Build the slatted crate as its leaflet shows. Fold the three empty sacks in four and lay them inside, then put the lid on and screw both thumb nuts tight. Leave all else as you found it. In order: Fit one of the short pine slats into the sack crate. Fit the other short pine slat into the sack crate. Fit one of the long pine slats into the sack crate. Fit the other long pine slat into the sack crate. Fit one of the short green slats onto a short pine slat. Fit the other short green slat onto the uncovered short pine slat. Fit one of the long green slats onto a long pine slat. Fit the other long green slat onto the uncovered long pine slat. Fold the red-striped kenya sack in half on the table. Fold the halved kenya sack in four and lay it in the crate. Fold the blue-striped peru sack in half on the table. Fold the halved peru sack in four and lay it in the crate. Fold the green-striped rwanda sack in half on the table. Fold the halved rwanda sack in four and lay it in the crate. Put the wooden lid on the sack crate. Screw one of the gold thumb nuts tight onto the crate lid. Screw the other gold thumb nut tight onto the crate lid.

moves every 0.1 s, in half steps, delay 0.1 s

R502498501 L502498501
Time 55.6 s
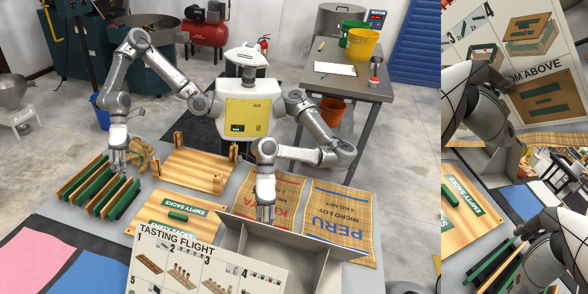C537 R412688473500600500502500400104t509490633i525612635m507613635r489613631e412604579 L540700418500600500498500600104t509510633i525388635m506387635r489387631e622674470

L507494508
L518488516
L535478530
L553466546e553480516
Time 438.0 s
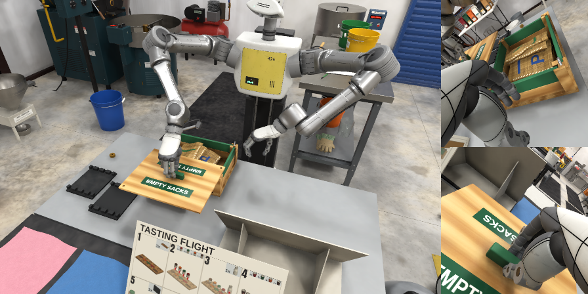C537 R462687455501600493473494404011t516536634i522564635m506563635r489546560e440596558 L545691495492600500600508502050t513482634i525416635m507417635r489416631e645592497

R517496559t504543476i501476489m499480489
R516496561t504544476e479494527
R517498559t504544476i498478490e483492525
R517498559t504544476e483496525
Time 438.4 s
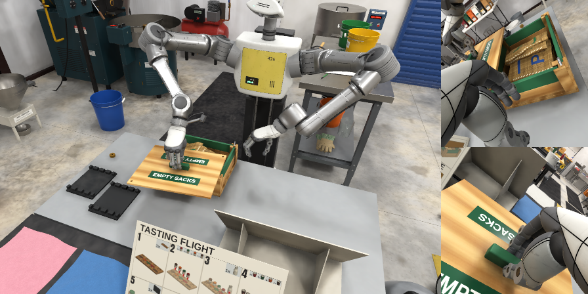C537 R466686468501600493474493404011t516536634i525563635m509564635r489546560e434595565 L545691495492600500600508502050t513482634i525416635m507417635r489416631e645592497

R519498560t504544476i496479491e483498525
R519496560t504544476i493481492m495478488e483498525
R517496559t504544476e484498523
R517498559t505544476i494480491e484498523
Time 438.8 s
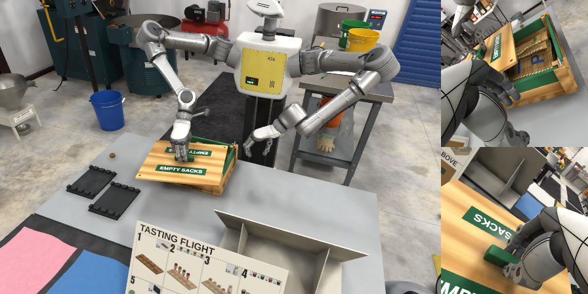C537 R470686480501600493474493404011t516536634i527563635m509565636r489546560e429595572 L545691495492600500600508502050t513482634i525416635m507417635r489416631e645592497

R519498560t505543476i495478490e487498523
R517498559t505543476e487500523
R517498556t505544476e490498520
R517500553t505544476i492480491m498477487e489502517
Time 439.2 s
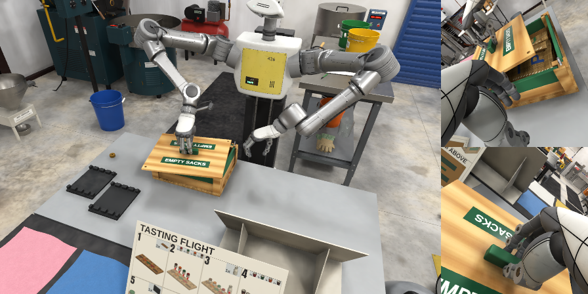C537 R473686492501600493474493404011t516536634i530562635m507565636r489546560e426595578 L545691495492600500600508502050t513482634i525416635m507417635r489416631e645592497

R516502548t505544476e488504516
R514504544t505544476e490508513
R513504538t505544476i494478490e494506508
R510506533t505544476i494478490e495506506
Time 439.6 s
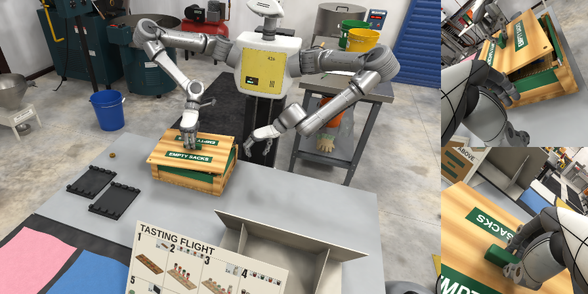C537 R476687501501600493474493404011t516536634i528563635m508564636r489546560e423596582 L545691495492600500600508502050t513482634i525416635m507417635r489416631e645592497

R511506529t506544476e498506503
R509506525t506544476i490481491e495508504
R507504521t506544476i494478490m497478488e497506500
R506502515t506544476e498504499
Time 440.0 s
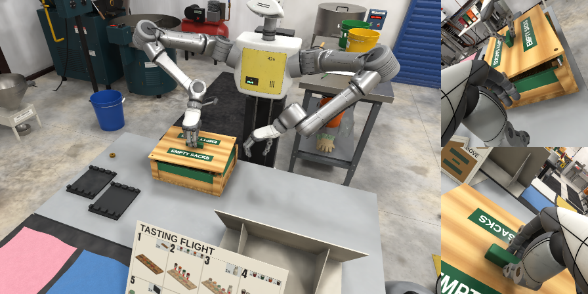C537 R478689507501600493474494404011t516536634i523564635m508564635r489546560e422597584 L545690495492600500600508502050t513482634i525416635m507417635r489416631e645592497

R504500511t506544476e501502498
R504498508t506544476i491481491m496477487e501500498
Rt506544476e501500498
Rt507544475
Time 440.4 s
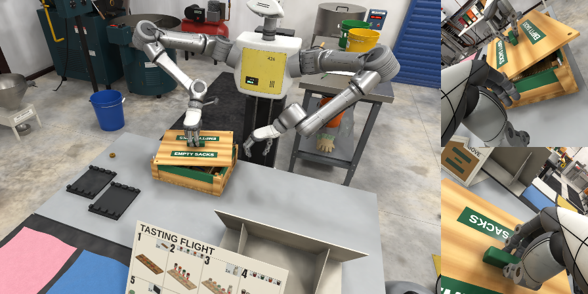C537 R479690509501600493474494404011t516536634i529562635m508565636r489546560e422598584 L545691495492600500600508502050t513482634i525416635m507417635r489416631e644592497

Rt507544476i494477490
R502496501t507544476i496476489
Rt507544476
Rt506543476i501476489
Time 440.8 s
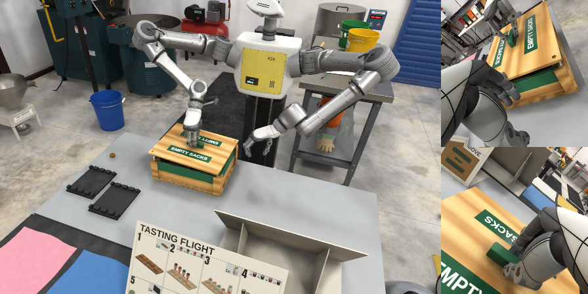C537 R479690509501600493474494404011t516537634i517565635m504563635r489546560e422598584 L545691495492600500600508502050t513482634i525416635m507417635r489416631e645592497

R503498500t506543476m501480489
Rt505543476
Rt505543476
Rt505543476
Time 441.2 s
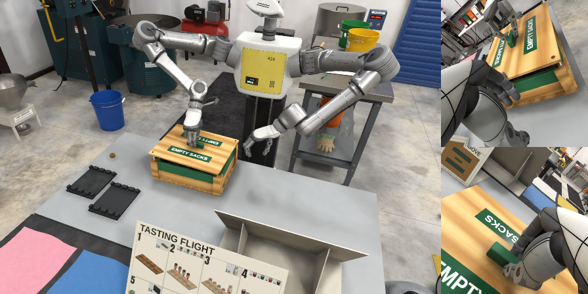C537 R479690509501600493474494404011t516537634i518564635m506563635r489546560e422598583 L545691495492600500600508502050t513482634i525416635m507417635r489416631e645592497

Rt504543476
Rt504543476
Rt504543476
R502496501498498499500t503543476i503476489
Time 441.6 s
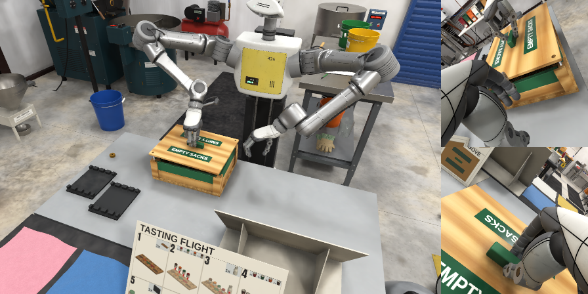C537 R479690509501600493474494404011t516537634i518564635m506563635r489546560e422598584 L545691495492600500600508502050t513482634i525416635m507417635r489416631e645592497

Rt503543476
R500496503498498499500t503543476i501476489
R500496503500496500500t503544476i495482492m498477487
R500498503500496500500t503544476m497477487
